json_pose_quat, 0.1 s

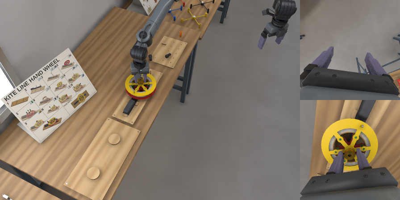R 289 -650 897, 0 -1 -100, -21 -98 1, 39. L 463 -18 1118, 0 0 -100, 0 100 0, 94. Base. Camera 1260 -938 2097, -55 20 -81, 34 94 0
{"right": {"position": [0.289, -0.650, 0.897], "rotation": [0.004, 0.994, -0.108, 0.001], "gripper": 0.039}, "left": {"position": [0.463, -0.018, 1.118], "rotation": [0.000, 0.000, -1.000, 0.000], "gripper": 0.094}, "base": [0.000, 0.000, 0.000]}

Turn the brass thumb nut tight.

{"right": {"position": [0.290, -0.651, 0.897], "rotation": [0.004, 1.000, -0.003, 0.002]}}
